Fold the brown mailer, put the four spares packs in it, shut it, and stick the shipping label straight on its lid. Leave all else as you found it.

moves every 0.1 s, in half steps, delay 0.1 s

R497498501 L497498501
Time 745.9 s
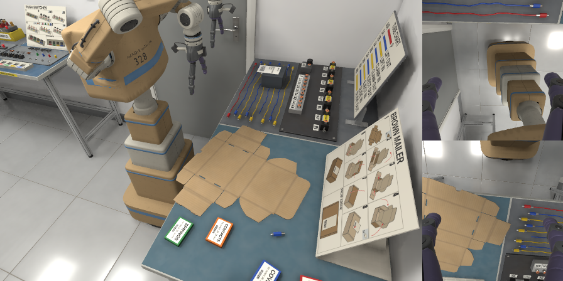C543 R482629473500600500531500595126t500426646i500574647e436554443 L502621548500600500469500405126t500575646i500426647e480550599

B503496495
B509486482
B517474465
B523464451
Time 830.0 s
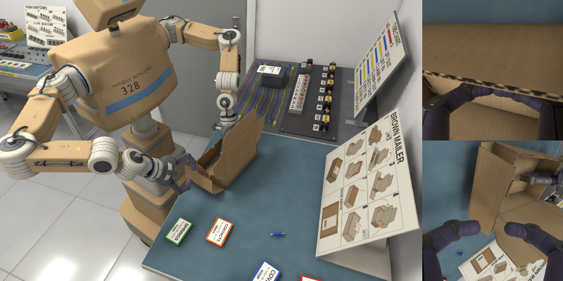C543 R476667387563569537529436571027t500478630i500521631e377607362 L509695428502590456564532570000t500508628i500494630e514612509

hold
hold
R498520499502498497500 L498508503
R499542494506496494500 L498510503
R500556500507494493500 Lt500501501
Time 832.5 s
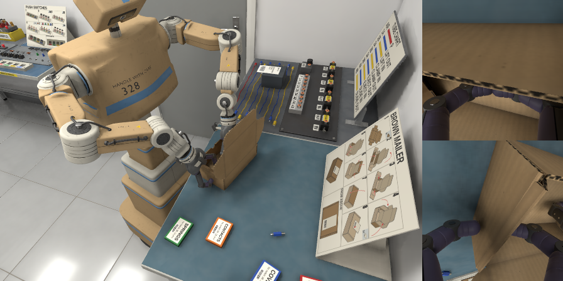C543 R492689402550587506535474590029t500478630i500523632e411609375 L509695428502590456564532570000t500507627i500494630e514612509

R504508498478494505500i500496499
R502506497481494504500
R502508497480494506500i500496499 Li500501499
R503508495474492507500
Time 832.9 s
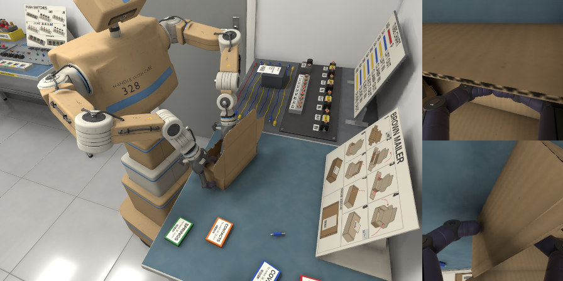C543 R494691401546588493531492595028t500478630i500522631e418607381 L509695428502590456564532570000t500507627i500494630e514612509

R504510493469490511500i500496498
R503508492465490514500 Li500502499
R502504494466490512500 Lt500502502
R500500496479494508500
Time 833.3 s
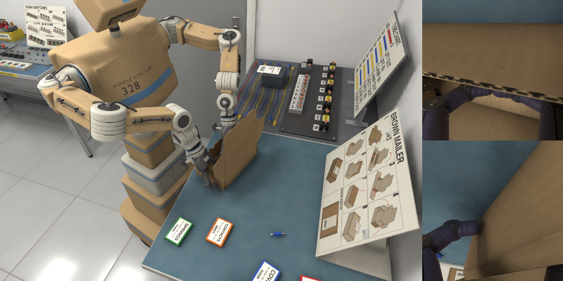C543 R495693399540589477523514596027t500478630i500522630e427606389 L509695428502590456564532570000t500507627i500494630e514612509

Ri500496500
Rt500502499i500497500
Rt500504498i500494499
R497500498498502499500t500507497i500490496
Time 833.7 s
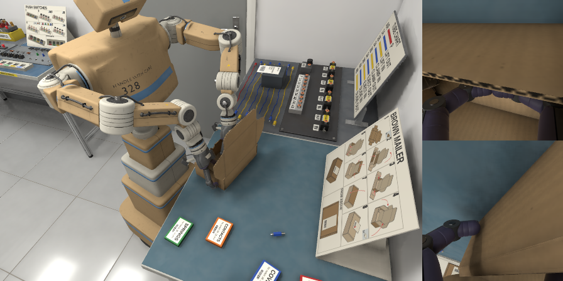C543 R495693399538587470520524595027t500478630i500522630e430605393 L509695428502590456564532570000t500507627i500494630e514612509

R498500496494502494500t500512494i500481491
R499500494491500487500t500517490i500473484
R499500494490500486500
R498498496488500485500t500516491i500474484
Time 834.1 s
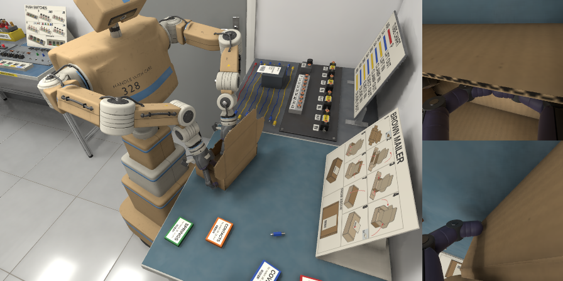C543 R495694398542584466521527594021t500482629i500520629e430606393 L509695428502590456564533570000t500507627i500494630e514612509

R499496497488500485500t500515492i500475484
R498496496488500485500t500515491i500475484
R497498498487500487500t500515490i500475484e507506507
R497498498489498488500
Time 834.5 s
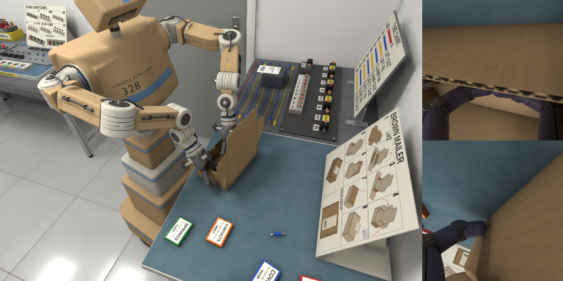C543 R495694397550577460525531592015t500485630i500517629e429608393 L509695428502590456564533570000t500507627i500494630e514612509

Rt500516488i500473482
R498500496494500498500
hold
hold
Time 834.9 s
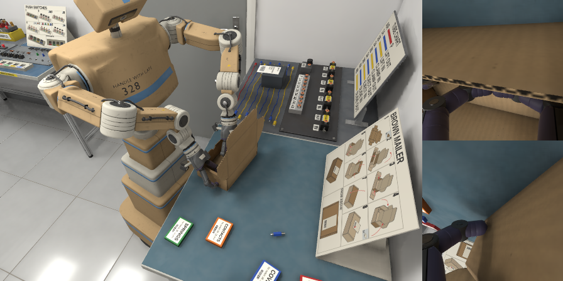C543 R496693397554573458527532591014t500486631i500516630e430608393 L509695428502590456564532570000t500507627i500494630e514612509

R498498496488500493500t500514490i500476485
R498500496481500485500t500511492i500480488
R498502496479500484500t500508494i500483490
R499504497480500483500t500506495i500485491 L494510506
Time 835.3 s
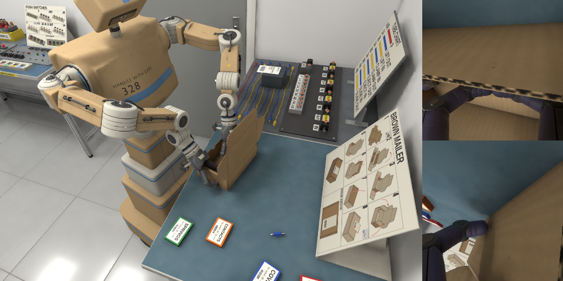C543 R496693397557569455528535589013t500487630i500516631e430609394 L509695428502590456564532570000t500507627i500494630e514612509

R498510499480500483500t500505496i500487493
R496512502481498481500i500490495
R495514504482498484500t500504497i500491496
R493516503485498486500i500492496
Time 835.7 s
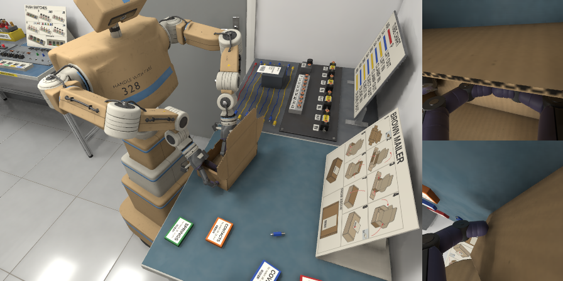C543 R496692396561562451531538587010t500487630i500514630e431611396 L509695428502590456564532570000t500507627i500494630e514612509

Rt500504497
Ri500493496
hold
hold
R493512503494498494500t500502499i500496498
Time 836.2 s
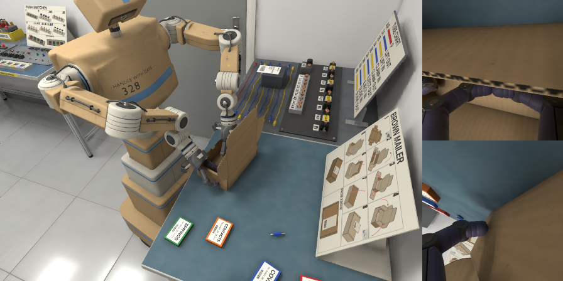C543 R496692396562561450531539586010t500487629i500514630e431612396 L509695428502590456564532570000t500507627i500494630e514612509

R492510505502500501500t500500501i500499500
R494506506511504505500t500498500i500502500
R494498506519508507500t500496500i500505500e494486491
R495480508526514507500t500496500i500505500
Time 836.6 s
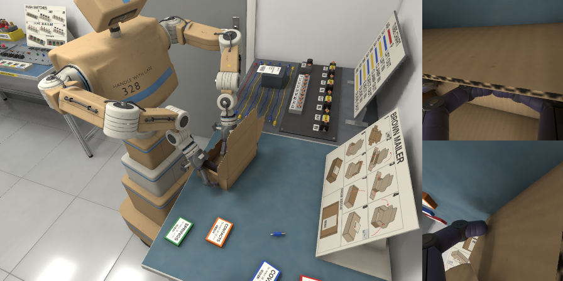C543 R496693397556569454531534589012t500485630i500514630e431610395 L509695428502590456564532570000t500507627i500494630e514612509

R494466510527518505500t500496500i500503500
R490458508529520507500
R488452504530522509500
R488454504528524508500
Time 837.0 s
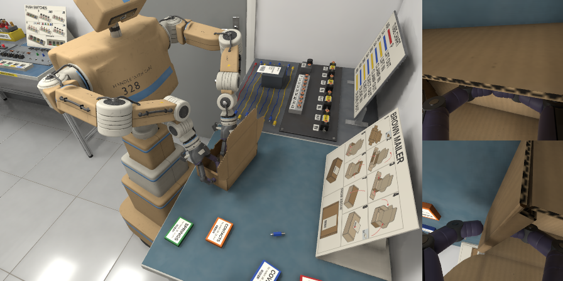C543 R494686398547580463542517589021t500481630i500518630e428605392 L509695428502590456564532570000t500507627i500494630e514612509

R489456507528526508500e497464501 Lt500501502
R489464510525526509500e498462506
R490472508522524507500i500501500e502466511
R494484506512516503500
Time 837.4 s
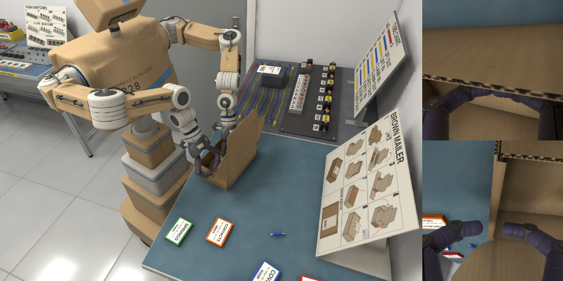C543 R492678400536589472558503582021t500481630i500518630e427597391 L509695428502590456564532570000t500507627i500494630e514612509

hold
R497496501 Lt500502502
hold
Rt500505500i500496500
hold
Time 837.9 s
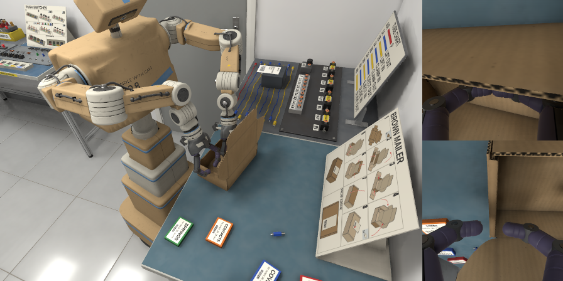C543 R491677400533590473561501579022t500481630i500519630e427594392 L509695428502590456564532570000t500507627i500494630e514612509

Rt500504500i500496500
Rt500503500i500496500
Ri500496500
Rt500503500i500496500
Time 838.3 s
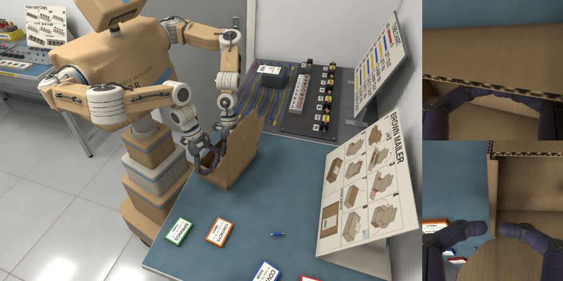C543 R491677400533590473561501579011t500486630i500514630e427594392 L509695428502590456564532570000t500507627i500494630e514612509

Rt500503500i500496500
Rt500504500i500496500
Rt500504500i500496501
Rt500504500i500496501
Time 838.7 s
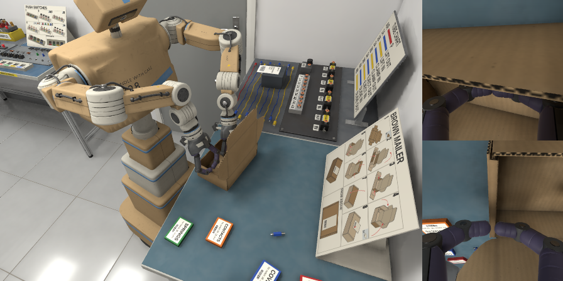C543 R491677400533590473561501579002t500490630i500509630e427594392 L509695428502590456564532570000t500507627i500494630e514612509

R500500500502500501500t500504500i500495500
R507508497506496509500t500501499i500497498
R513518494510494514500t500507495i500488492
R512518496509494508500t500504497i500492495
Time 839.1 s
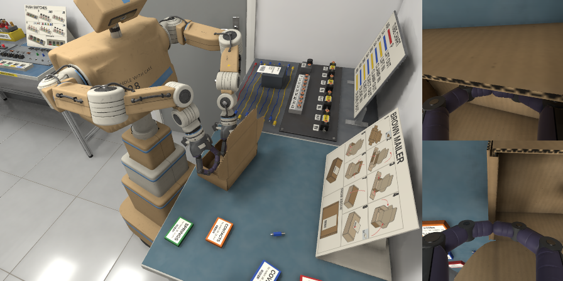C543 R492679400530592476560501580000t500493630i500506631e427595392 L509695428502590456564532570000t500507627i500494630e514612509

R503514499t500501500i500497499
R497514501t500504499i500493497
R497518501t500510494i500484490
Rt500516490i500476482
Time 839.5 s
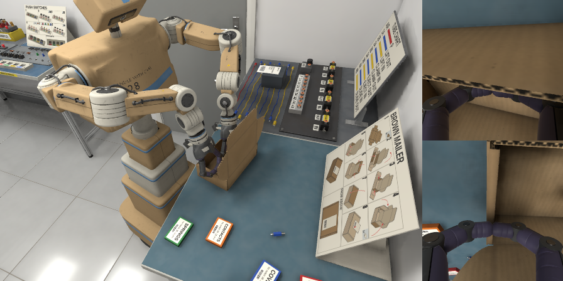C543 R494680399529594480558500581000t500493628i500506629e428597393 L509695428502590456564532570000t500507627i500494630e514612509

Rt500516490i500475482
hold
hold
hold
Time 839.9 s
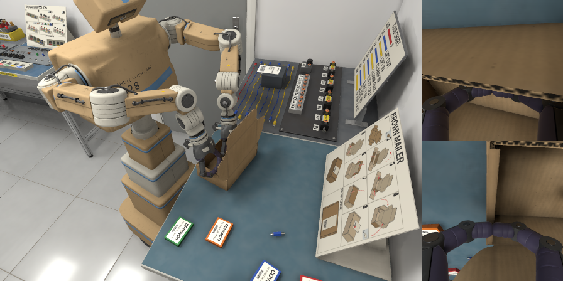C543 R494681399529594480558500581000t500494627i500506628e428597393 L509695428502590456564532570000t500507627i500494630e514612509

R491480499 L501470503500500504500
R483448497 L505430503497500508500
R467430489e474450481 L511402505497500508500
R447438483497500498500t500515489e459444472 L509404515t500494496i500511493
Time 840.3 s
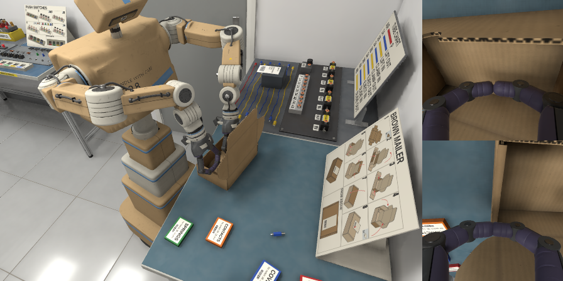C543 R492674398529594480558500581000t500495628i500505629e426594391 L510686428499589455563535569000t500509629i500494630e515608511

R435448475498500496500i500476481e449448465 L515416536503498499500t500488491i500520484
R435458475498502496500e447452468 L521432556508496495500t500487490i500521482
R460474484e467470484 L526448571510496492500t500491494i500515488
R486490496 L527460581512496489500t500496497i500509493
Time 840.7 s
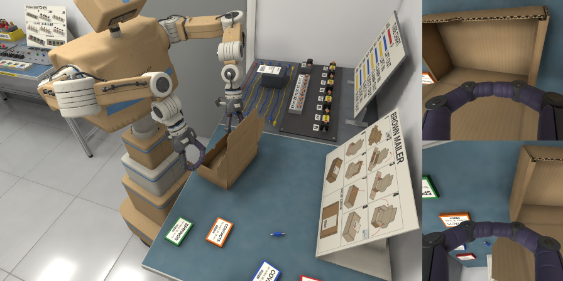C543 R480665394531592478559500581000t500495628i500505629e415582384 L514670435500590457562533571000t500507627i500496628e518597518

Rt500512492i500481486 L528462586513496487500t500500499i500503497
Rt500508494i500486490 L527462588512494489500t500504502i500498501e505460548
Rt500503497i500492495 L525464584512494489500i500498501e502460549
Rt500499499i500498498 L522466578512496489500t500502501e495456542
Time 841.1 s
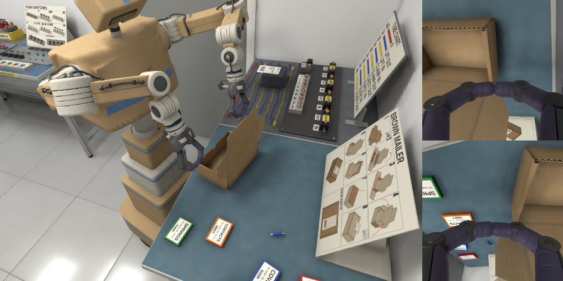C543 R479664393531593478559500581000t500494629i500505629e414580384 L521661455511593465562521576000t500510628i500495629e520589530

Rt500498500i500502500 L514478549509498494500t500497498i500504497e494468525
Lt500489494i500515490
Rt500499500 L499498502503500499500t500484489i500522482
Rt500503498i500495497 Lt500501502i500496503
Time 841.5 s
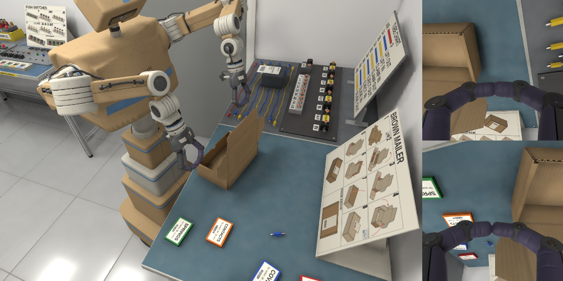C543 R479664393531593478559500581000t500491629i500507629e414580384 L524658463515594469562515577000t500508627i500497628e520583537

Rt500509494i500486490 Lt500502503i500495503
Rt500515489i500478482 Lt500502502
R494498501t500511492i500483487
Rt500506495i500489492 L496496500t500500498i500503497
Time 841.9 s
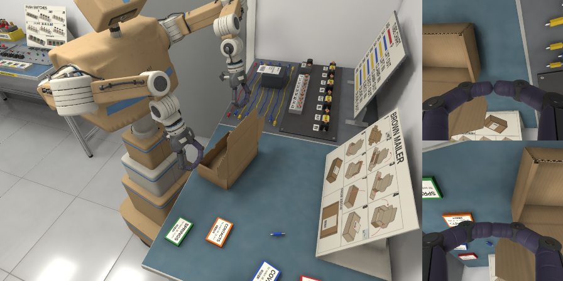C543 R479664393531593478559500581000t500494627i500504628e414580384 L523658463515594470562515577000t500509630i500492630e520582537

Rt500502498i500495496 Lt500492493i500514489
Rt500498500i500501500 Lt500486489i500522482
Rt500496502i500504502 Lt500488492i500518486
Lt500493496i500512492
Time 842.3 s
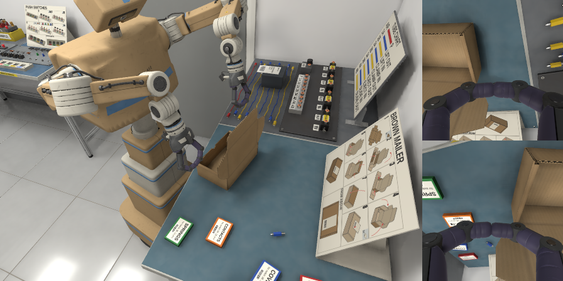C543 R479664393531593478559500581000t500492627i500505628e414581383 L523658463515594470562515577000t500507626i500496627e519582536

L497498501t500497499i500507496
Rt500501500i500499500 Lt500509511i500493511
Rt500502500 Lt500537522i500461523
Rt500503500i500498500 Lt500558519i500441521
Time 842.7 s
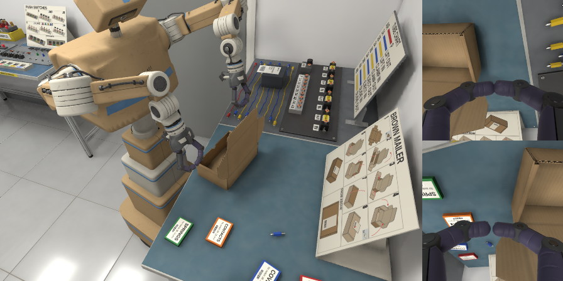C543 R479664393531593478559500581001t500490629i500507629e414581383 L523658463515594470562515577004t500513634i500492634e519582536

R497496501i500498500 Lt500554507i500438507
hold
Rt500501500i500498500 Lt500514496i500483495
Lt500506498
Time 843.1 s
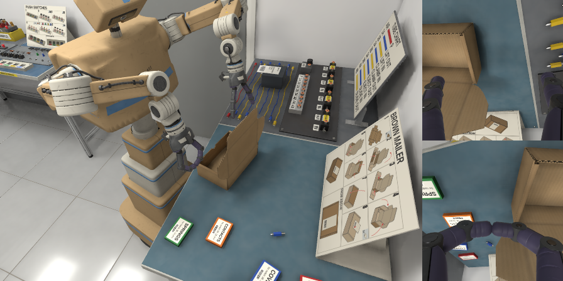C543 R479664393531593478559500581000t500492629i500506629e414580383 L523658463515594470562515577126t500572647i500426648e519582536

Li500499499
Rt500499502i500501502 Li500500499
Rt500485513i500513512
Rt500461520i500541520 Lt500498500
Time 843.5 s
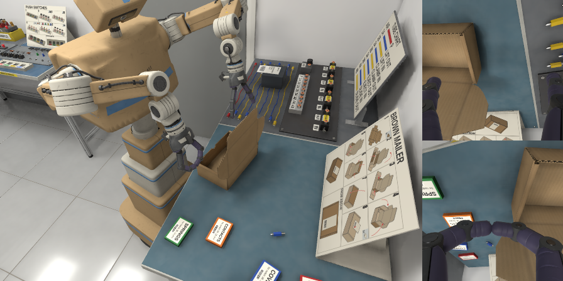C543 R479664393531593478559500581000t500490631i500507631e414580383 L523658463515594470562515577126t500577646i500425647e519582536

Rt500445514i500557515
Rt500455504i500552504 Lt500498500i500501500
Rt500475497
Rt500488496i500514496
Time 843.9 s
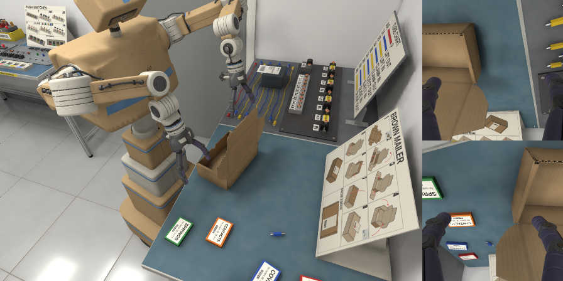C543 R479664393531593478559500581115t500434649i500565649e414580383 L523658463515594470562515577126t500575646i500426647e519582536

Rt500494498
Rt500498500
Rt500499500
hold
R496502481500498500500t500512500i500488500
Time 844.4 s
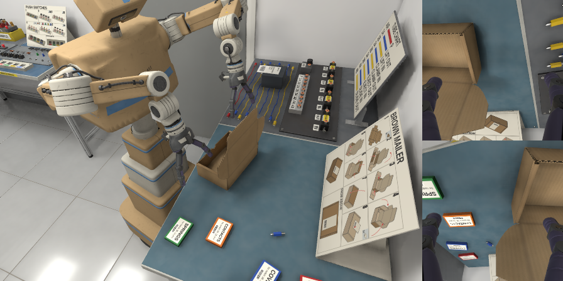C543 R479664393531593478559500581126t500426646i500574647e414580383 L523658463515594470562515577126t500574646i500426647e519582536

R495510445498494499500t500512500
R495516419498492496500t500510499i500489499
R494516409498494496500t500503500i500497500
R497516411498494496500t500510502i500481502
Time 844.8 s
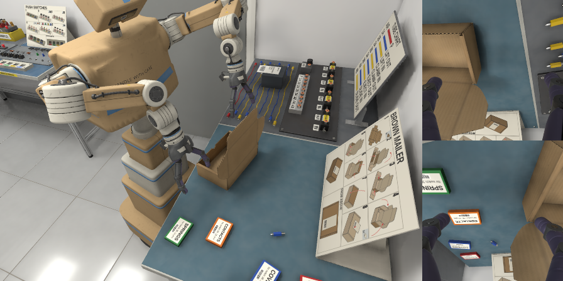C543 R478666383532592478556500583107t500438646i500561647e409583378 L523658463515594470562515577126t500574646i500426647e519582536

R502516411498492496500t500499500i500498500
R516514418496492495500t500499499i500501499
R539514430496494495500t500499499i500499499e520522506
R554522444498494496500t500501499i500503499e545530519
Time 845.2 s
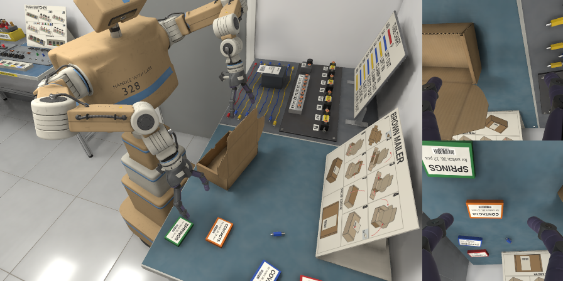C543 R480670363535591479552500586098t500440647i500555647e404589373 L523658463515594470562515577126t500574646i500426647e519582536

R555532462498494496500e549536524
R543530477498496496500i500504500e541536521
R521514492498498496500
hold
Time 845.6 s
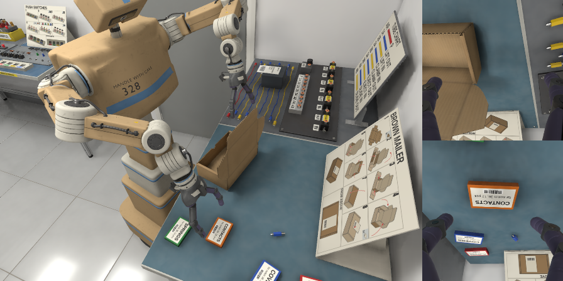C543 R491677353538590480548500588099t500441646i500557647e412595377 L523658463515594470562515577126t500574646i500426647e519582536

hold
hold
hold
hold
R499498502
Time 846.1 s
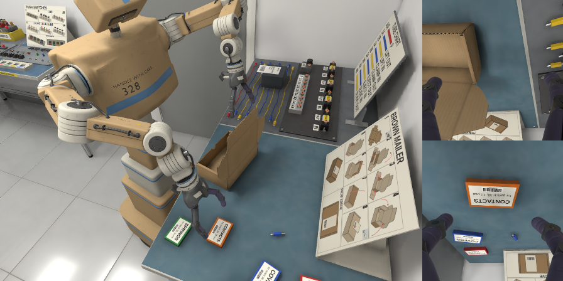C543 R492677353539590479548500588100t500441646i500558647e413595377 L523658463515594470562515577126t500574646i500426647e519582536

hold
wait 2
R508532498
R517564492
R511564493
